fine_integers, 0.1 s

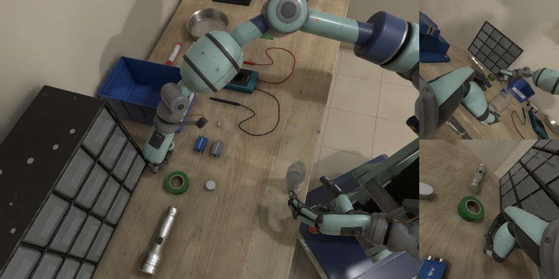R 720 -363 1, 8 -13 -99, 86 51 0, 0, tips 18 36 106, 19 52 108, 7 44 68, -10 41 60. L 439 -88 97, 0 -95 -31, -100 0 0, 66, tips 15 -7 125, 24 -88 125, 6 -87 125, -10 -40 67. Camera 671 58 771, -11 -48 -87, -90 42 -12
72042,-36341,69,14858,26131,-1153,0,1753,3581,10624,1947,5229,10760,653,4368,6799,-989,4054,5971,43933,-8844,9655,14333,-14333,10423,6586,1503,-653,12466,2370,-8751,12547,598,-8726,12527,-982,-4003,6654

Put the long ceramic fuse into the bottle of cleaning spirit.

72008,-36280,1252,14851,26117,-1143,0,1764,3976,10422,2001,4866,10559,652,4366,6545,-990,4102,5850,43910,-8830,9671,14332,-14335,10427,6636,1516,-582,12464,2368,-8769,12547,680,-8728,12530,-981,-4004,6691
